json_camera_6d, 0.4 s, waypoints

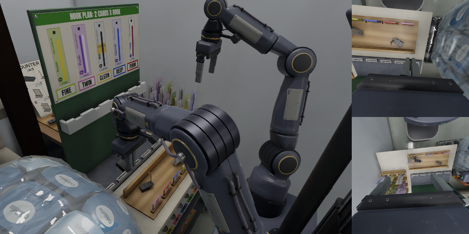R 109 -159 804, -7 84 54, -50 43 -75, 110. L -151 158 730, -8 84 53, -51 43 -75, 4. Base. Camera 721, 8 -84 -54
{"right": {"position": [0.109, -0.159, 0.804], "rotation": [0.861, 0.325, -0.391, -0.503, 0.432, -0.749], "gripper": 0.110}, "left": {"position": [-0.151, 0.158, 0.730], "rotation": [0.858, 0.329, -0.395, -0.508, 0.429, -0.747], "gripper": 0.004}, "base": [0.000, 0.000, 0.000]}

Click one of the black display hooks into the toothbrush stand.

{"right": {"position": [0.109, -0.159, 0.804], "rotation": [0.861, 0.326, -0.390, -0.503, 0.432, -0.749], "gripper": 0.110}, "left": {"position": [-0.197, 0.092, 0.705], "rotation": [0.692, 0.720, -0.052, -0.505, 0.432, -0.747], "gripper": 0.000}, "base": [0.000, 0.000, 0.000]}
